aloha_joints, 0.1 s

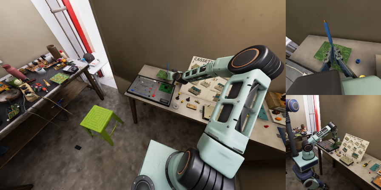R joints 14 57 33 100 -9 -23 -27, 727 203 865, 73 41 -54, 48 -88 -1, 3. Torso joints 334. Base. Camera -12 162 1462, 56 22 -80, 37 -93 0
[0.249, 0.998, 0.569, 1.747, -0.153, -0.403, -0.470, 0.03, 0.334, 0.000, 0.000, 0.000]

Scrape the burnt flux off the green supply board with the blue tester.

[0.234, 0.982, 0.562, 1.725, -0.136, -0.359, -0.465, 0.00, 0.334, 0.000, 0.000, 0.000]
